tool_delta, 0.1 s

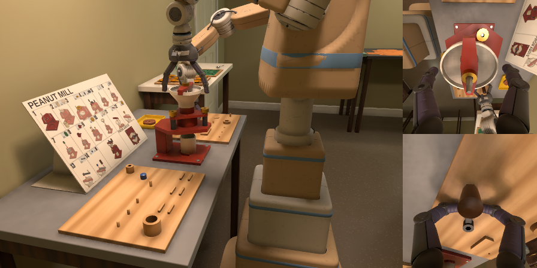R -64 467 1305, 2 100 -7, 96 0 28, 28, tips 0 -22 130, 0 22 130. L -58 233 998, 2 99 11, -98 -1 22, 126, tips 0 72 146, 0 -72 147. Base. Camera 478, -1 37 93, 100 2 0

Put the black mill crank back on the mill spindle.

R500500500500500500501t500500500i500500500 L501500494500500500499t500499500i500500500 B500500500
